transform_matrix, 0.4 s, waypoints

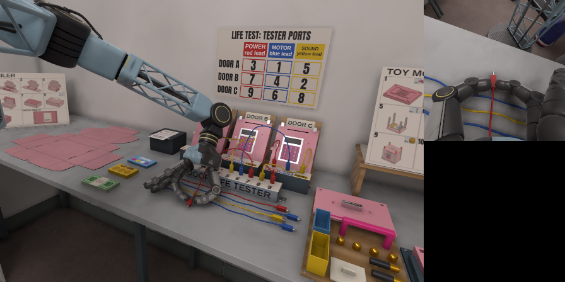R 487 380 9, -40 -54 -74, -87 47 13, 6, tips 0 -18 157, 30 122 160, 0 11 159, -30 120 161. Base. Camera 375 -188 402, 27 90 -34, 96 -27 5
matrix: -0.277 -0.873 -0.401 0.487 -0.695 0.470 -0.543 0.380 0.663 0.129 -0.737 0.009; gripper: 0.006; thumb: 0.000 -0.018 0.157; index: 0.030 0.122 0.160; middle: 0.000 0.011 0.159; ring: -0.030 0.120 0.161
base: 0.000 0.000 0.000

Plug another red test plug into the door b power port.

matrix: -0.275 -0.874 -0.401 0.490 -0.695 0.469 -0.545 0.378 0.664 0.128 -0.736 0.035; gripper: 0.000; thumb: 0.000 -0.007 0.152; index: 0.030 0.108 0.171; middle: 0.000 -0.004 0.150; ring: -0.030 0.107 0.171
